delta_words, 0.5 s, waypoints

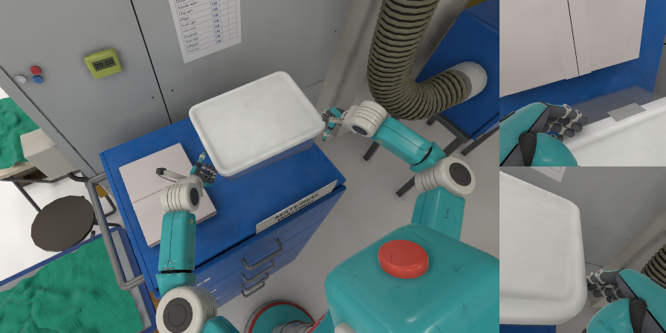R 218 584 483, -34 94 3, 9 0 100, 63, tips 10 -8 81, 14 71 81, 3 70 82, -8 70 80, -18 69 68. L -93 587 370, 27 0 96, 1 -100 0, 46, tips 10 -3 82, 14 -59 83, 2 -59 83, -8 -60 80, -18 -60 71. Camera 707, 3 86 52, 100 -3 0

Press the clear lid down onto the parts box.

R right 9 up 1 away 14 tipaway 0t500500500i503492502m500500500r500500500l500500500 L right 8 away 17 tipaway 0 close 1t500501500i500501500r498502500l500500500
